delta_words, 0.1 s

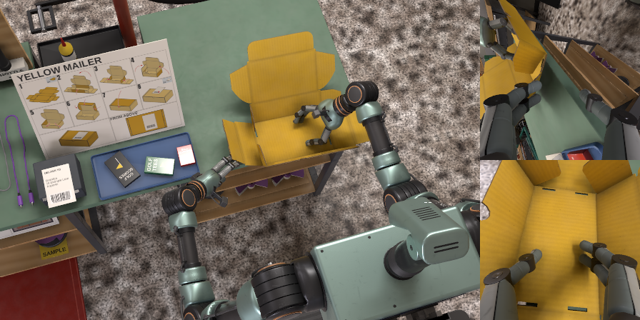R 257 1721 710, -57 81 -15, -37 -9 92, 57, tips 0 -37 145, 12 38 147, -12 37 146. L 25 1709 576, 54 62 57, -44 79 -44, 58, tips 0 39 146, 12 -36 146, -12 -38 147. Base. Camera 2583, 3 94 34, 100 -4 0

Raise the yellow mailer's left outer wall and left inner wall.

R down 11 tipaway 0 close 4t500502500i500500500m500497500 L right 20 up 9 away 16 tipnear 8 cw 10 tipleft 8 open 1t500500500i500498500m500500500 B500500500
